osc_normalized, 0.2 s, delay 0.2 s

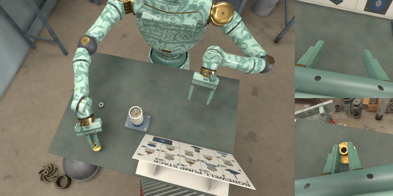R 823 -206 881, 64 32 -70, 44 -90 -2, 16. L 509 219 928, 71 -6 -70, -8 -100 1, 78. Base. Camera 926 101 1821, -38 -12 -92, -24 97 -3

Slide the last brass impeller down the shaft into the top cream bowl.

[-0.117, 0.073, 0.179, 0.000, 0.000, 0.000, 0.87, 0.000, 0.000, 0.000, 0.000, 0.000, 0.000, -0.42, 0.000, 0.000, 0.000]
